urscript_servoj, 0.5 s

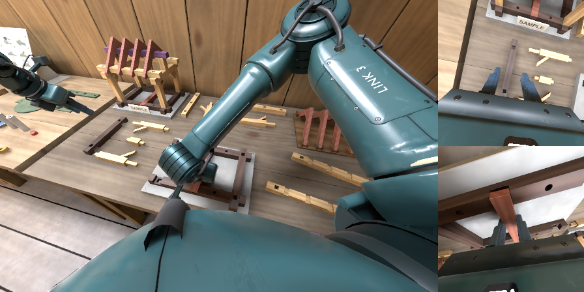R joints 109 5 -118 122 -108 79 -30, 363 -32 42, 44 -18 -88, 49 87 7, 23. L joints 102 47 -105 64 -73 61 -16, 653 331 143, 41 -23 -88, -49 -87 0, 44. Torso joints 297. Base. Head -15 48. Camera 105 -20 443, 65 -17 -74, -26 -97 0
servoj([1.9014, 0.0880, -2.0662, 2.1367, -1.8778, 1.3815, -0.5286]) # right
rq_move(202) # right
servoj([1.7817, 0.8127, -1.8398, 1.1095, -1.2658, 1.0560, -0.2748]) # left
rq_move(153) # left
set_torso([0.297])
set_base([0.000, 0.000, 0.0000])
set_head([-0.2630, 0.8384])

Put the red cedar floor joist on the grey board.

servoj([1.8873, 0.0594, -2.0742, 2.0956, -1.8387, 1.3964, -0.5691]) # right
rq_move(167) # right
set_base([0.000, 0.000, -0.0001])
set_head([-0.2615, 0.8368])
